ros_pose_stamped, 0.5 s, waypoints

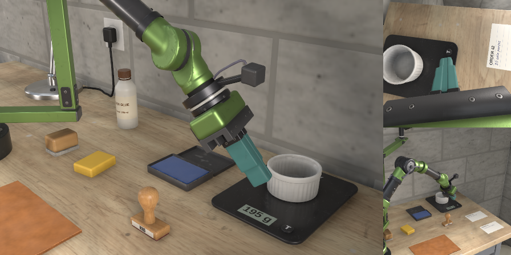R 286 563 98, 27 54 -79, 89 -45 0, 0. Camera 833 449 411, -92 3 -39, 3 100 -1
pose: {position: {x: 0.2864, y: 0.5633, z: 0.0982}, orientation: {x: -0.805, y: -0.498, z: -0.273, w: 0.169}}
gripper: {position: 0.0000}

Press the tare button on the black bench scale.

pose: {position: {x: 0.2974, y: 0.5834, z: 0.0842}, orientation: {x: -0.806, y: -0.497, z: -0.273, w: 0.169}}
